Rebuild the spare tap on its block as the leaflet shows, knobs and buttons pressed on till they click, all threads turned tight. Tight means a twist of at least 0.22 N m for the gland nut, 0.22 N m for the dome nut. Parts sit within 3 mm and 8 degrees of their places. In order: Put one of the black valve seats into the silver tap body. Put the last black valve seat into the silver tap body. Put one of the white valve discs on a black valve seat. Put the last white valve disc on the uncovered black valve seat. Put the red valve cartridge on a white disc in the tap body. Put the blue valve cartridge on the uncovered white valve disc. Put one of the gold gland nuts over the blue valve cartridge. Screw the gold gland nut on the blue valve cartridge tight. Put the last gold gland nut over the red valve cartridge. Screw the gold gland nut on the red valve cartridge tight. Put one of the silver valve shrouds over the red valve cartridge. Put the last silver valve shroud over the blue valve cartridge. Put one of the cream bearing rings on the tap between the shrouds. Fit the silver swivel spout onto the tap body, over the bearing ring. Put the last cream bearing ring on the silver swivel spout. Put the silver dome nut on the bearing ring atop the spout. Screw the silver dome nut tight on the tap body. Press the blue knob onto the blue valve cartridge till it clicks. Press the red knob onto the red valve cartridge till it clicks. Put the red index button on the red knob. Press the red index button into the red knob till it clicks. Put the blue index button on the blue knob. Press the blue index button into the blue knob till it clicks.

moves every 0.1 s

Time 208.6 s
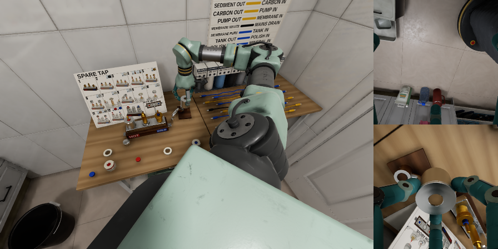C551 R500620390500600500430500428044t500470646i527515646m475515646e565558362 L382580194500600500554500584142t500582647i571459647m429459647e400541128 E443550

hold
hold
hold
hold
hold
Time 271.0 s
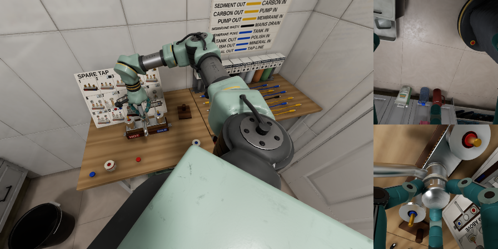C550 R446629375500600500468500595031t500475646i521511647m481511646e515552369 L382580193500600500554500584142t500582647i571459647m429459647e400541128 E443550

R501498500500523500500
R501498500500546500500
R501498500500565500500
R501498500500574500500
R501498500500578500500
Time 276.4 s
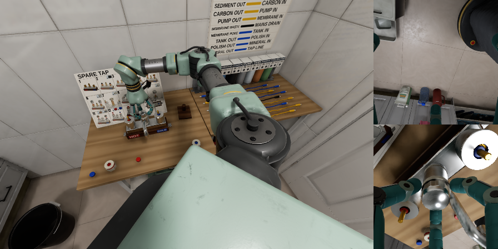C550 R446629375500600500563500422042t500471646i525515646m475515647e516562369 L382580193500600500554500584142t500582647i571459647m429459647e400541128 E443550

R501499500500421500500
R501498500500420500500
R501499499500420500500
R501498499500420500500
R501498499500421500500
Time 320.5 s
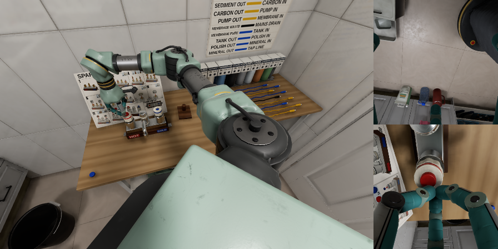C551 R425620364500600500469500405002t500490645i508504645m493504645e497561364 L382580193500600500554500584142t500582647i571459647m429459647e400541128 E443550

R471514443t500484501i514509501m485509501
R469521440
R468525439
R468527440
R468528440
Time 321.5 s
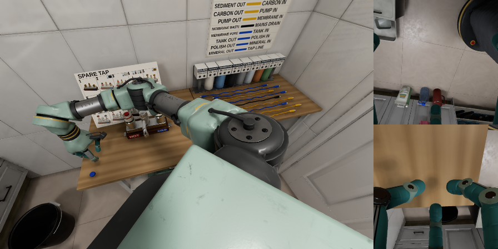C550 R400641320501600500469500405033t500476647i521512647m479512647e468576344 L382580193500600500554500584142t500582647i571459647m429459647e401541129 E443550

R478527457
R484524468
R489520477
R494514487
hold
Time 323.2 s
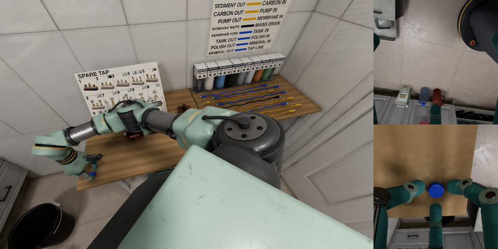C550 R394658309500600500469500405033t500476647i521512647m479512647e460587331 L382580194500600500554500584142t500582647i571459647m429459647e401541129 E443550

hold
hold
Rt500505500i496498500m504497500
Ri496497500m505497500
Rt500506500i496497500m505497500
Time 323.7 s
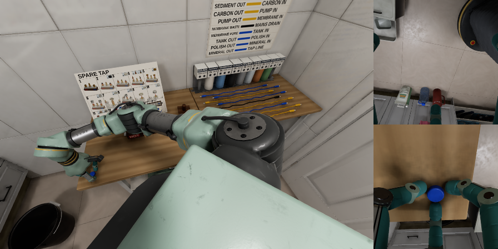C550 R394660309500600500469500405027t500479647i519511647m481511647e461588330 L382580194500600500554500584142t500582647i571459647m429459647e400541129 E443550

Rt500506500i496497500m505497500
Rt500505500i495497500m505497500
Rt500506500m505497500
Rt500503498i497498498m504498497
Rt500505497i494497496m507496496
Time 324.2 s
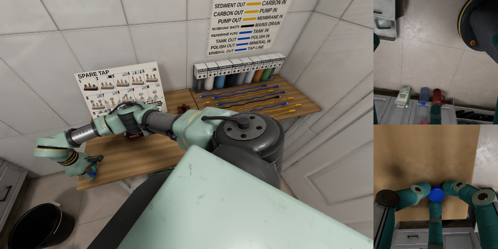C550 R394660309500600500469500405018t500484648i516509648m485509648e460588330 L382580194500600500554500584142t500582647i571459647m429459647e400541129 E443550

hold
hold
hold
R502490502
R505481504
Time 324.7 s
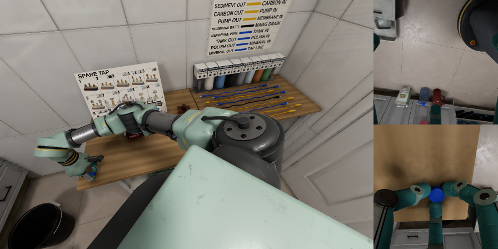C550 R394660309500600500469500405018t500484647i516509646m485508647e461588330 L382580194500600500554500584142t500582647i571459647m429459647e400541129 E443550

R514471513
R524466523
R534463534e530484541
R541462541
R546461545
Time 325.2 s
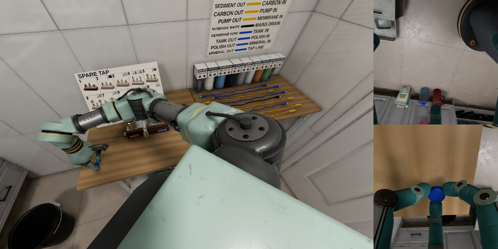C550 R402648317500600500469500405018t500484647i516509646m485508647e469582342 L383580194500600500554500584142t500582647i571459647m429459647e401541129 E443550

R548461547
R549462547
R548463548
R549464547
R549464548
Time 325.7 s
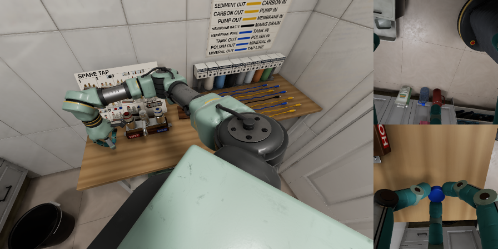C550 R420634335499600500469500405018t500484647i516509646m485508647e487573358 L382580193500600500554500584142t500582647i571459647m429459647e400541129 E443550

R550465548
R549466549
R550467548
R550468549
R551469549
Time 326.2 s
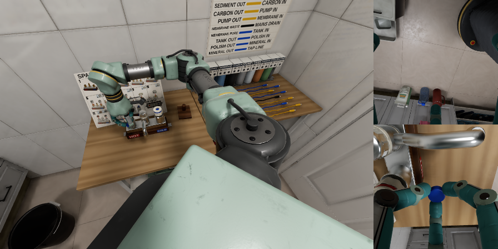C550 R438621353500600500469500405018t500484647i516509646m485508647e508564368 L382580193500600500554500584142t500582647i571459647m429459647e400541128 E443550

R550471550
R551475549
R550480548
R546490545
R540499539
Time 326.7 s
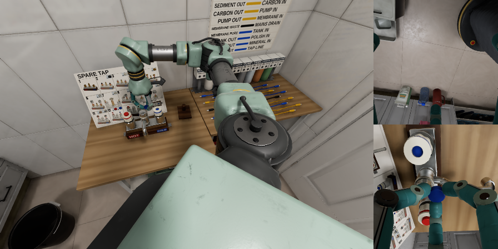C550 R457613372500600500469500405018t500484647i516509646m485508647e528557370 L382580193500600500554500584142t500582647i571459647m429459647e400541128 E443550

R529510529
R519515518
R510514509
hold
hold
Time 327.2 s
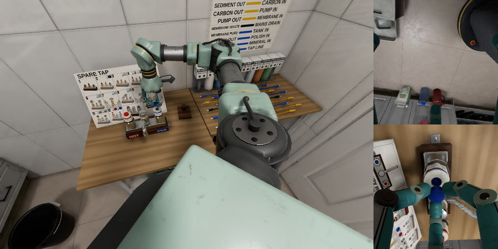C551 R464617380500600500469500405018t500484647i516509646m485508647e534558370 L382580193500600500554500584142t500582647i571459647m429459647e400541128 E443550

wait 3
R501499499
R501499498
hold
R501499498
hold
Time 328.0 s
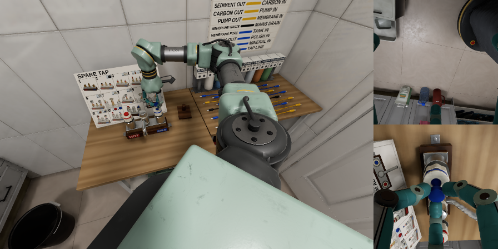C550 R464618380500600500469500405018t500484647i516509646m485508647e535558370 L382580193500600500554500584142t500582647i571459647m429459647e400541128 E443550

hold
R500502499
R500505500
R500511500
R501515500
R501515499
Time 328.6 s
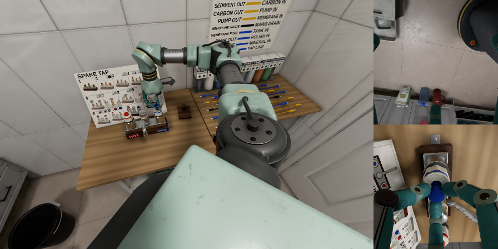C550 R464620380500600500469500405018t500484647i516509646m485508647e534559370 L382580193500600500554500584142t500582647i571459647m429459647e400541128 E443550

R501512499
R501507499
hold
hold
hold
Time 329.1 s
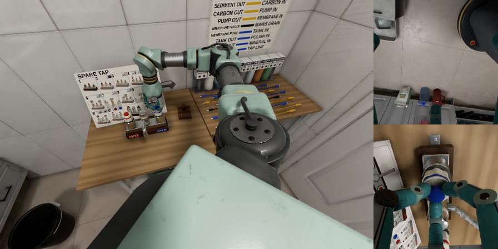C550 R464624380500600500469500405018t500484647i516509646m486508647e534561370 L382580193500600500554500584142t500582647i571459647m429459647e400541129 E443550

Rt500502499i497498499m503498499
Rt500501500i499500500m500501500
Rt500498500i501501500m499501500
Rt500497500i502502500m497502500
Rt500496500i504502500m496502500
Rt500496500
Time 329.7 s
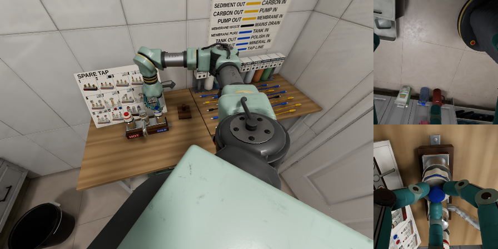C550 R464624380500600500469500405022t500482646i517510646m484510646e534561370 L382580194500600500554500584142t500582647i571459647m429459647e400541129 E443550

Ri503502500m496502500
Ri503502500
Rm497502501
Ri503502500
Ri500500501m499500501
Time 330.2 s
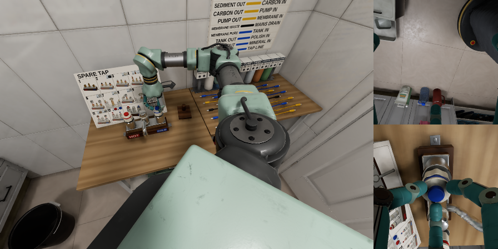C550 R464624380500600500469500405030t500479647i521512646m480512647e534561370 L382580193500600500554500584142t500582647i571459647m429459647e400541128 E443550

Ri498499500m500499500
Rt500499500m501499500
Ri498499500
hold
R501497499
R501494499
R501490499t500502499i498499499m503499499
R501488499t500506498i493496497m508496497
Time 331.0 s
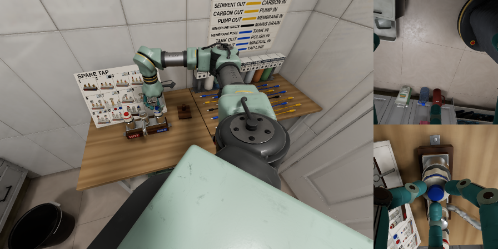C550 R464623380500600500469500405028t500478646i519511647m481511647e534561370 L382580193500600500554500584142t500582647i571459647m429459647e400541128 E443550

R501489498t500503500i498498500m502499500
Rt500502500i497498499m503498499
Rt500499501i501501501m498501501
Ri501501501
Rt500504501i498499501m503498501
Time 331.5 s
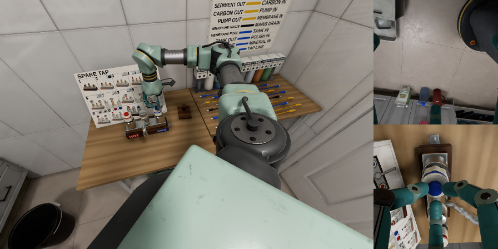C550 R464620379500600500469500405021t500481646i516509646m484509646e535560370 L382580193500600500554500584142t500582647i571459647m429459647e400541128 E443550

Ri497498501
Rt500505500i496498500
Rt500506500i496497500m505497500
Rt500506500i495497500m505497500
Rt500505500m505497500
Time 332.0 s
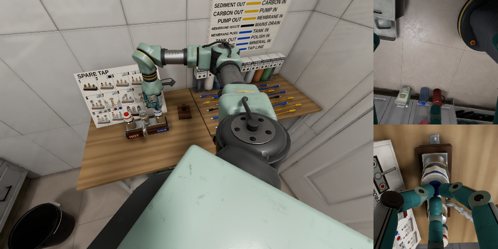C550 R464620379500600500469500405006t500490647i511506647m491505647e535560370 L382580193500600500554500584142t500582647i571459647m429459647e400541128 E443550

Rt500506500i495497500m505497500
Rt500505500i495497500m505497500
R500501500i495497500
R500505500t500504498i495498498m505497497
R501509499t500506497i494497496m507496496
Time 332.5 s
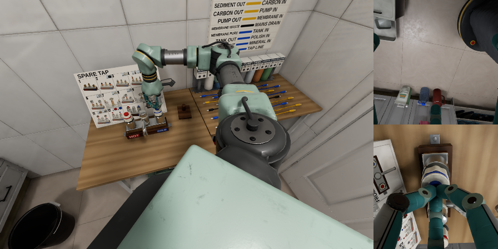C550 R464621379500600500469500405000t500493648i507504648m494504648e534560370 L382580193500600500554500584142t500582647i571459647m429459647e400541128 E443550

R501511499
R502511499t500508496i492495495m509494495
Rt500512494i487492492m514491492
Rt500514493i484491490m517490490
hold
hold
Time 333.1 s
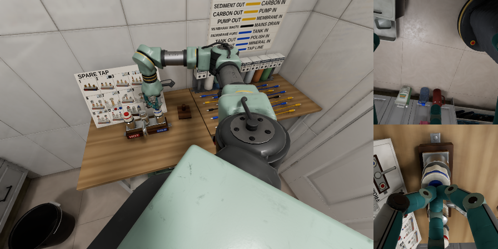C550 R463622380499600501469501405000t500494647i506504647m495504647e534560371 L382580194500600500554500584142t500582647i571459647m429459647e399541129 E443550

hold
R503501499t500516491i481489487m520488486
R504490500t500520488i476486482m524485481
R508474500t500507494i488493490m512492490
R514458502t500482500i512507499m488506499
R524445502t500467500i529517500m470516500
R532442503t500470501i530518502m469518501
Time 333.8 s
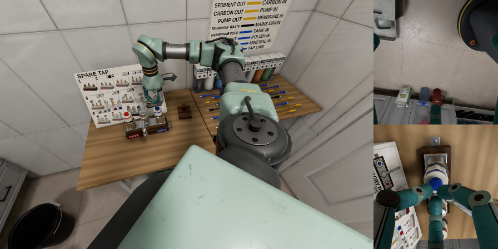C551 R467612380500600500469500405019t500480647i514508645m486508646e537556369 L382580193500600500554500584142t500582647i571459647m429459647e400541128 E443550

R538443504t500477500i523513501
R540446505
R538453505
R534461505
R529474504
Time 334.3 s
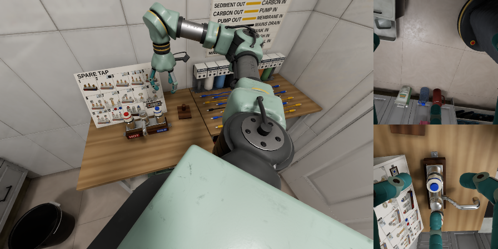C550 R481593382500600500469500405070t500457647i537521647m463521647e549549368 L382580194500600500554500584142t500582647i571459647m429459647e400541128 E443550

R523485502
R515493501
hold
hold
hold
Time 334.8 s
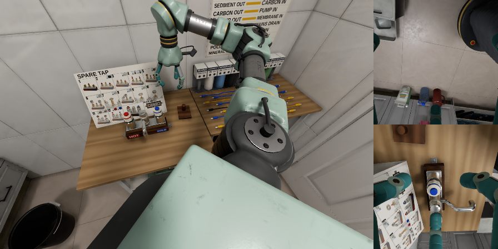C550 R486589383500600500469500405070t500457647i537521646m463521647e553548367 L382580194500600500554500584142t500582647i571459647m429459647e400541129 E443550

hold
hold
hold
hold
R501499499
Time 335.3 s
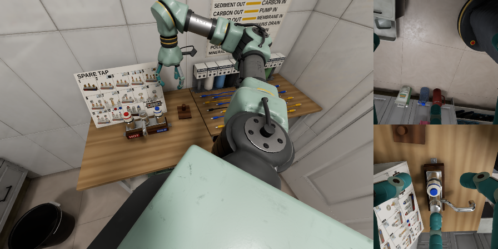C550 R487589383500600500469500405070t500457647i537521646m463521647e553548367 L382580194500600500554500584142t500582647i571459647m429459647e400541129 E443550

hold
hold
hold
hold
hold
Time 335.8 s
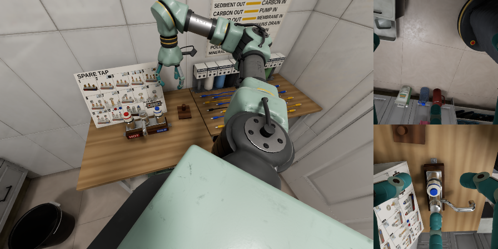C550 R486589383500600500469500405070t500457647i537521646m463521647e553548367 L382580194500600500554500584142t500582647i571459647m429459647e400541128 E443550

done
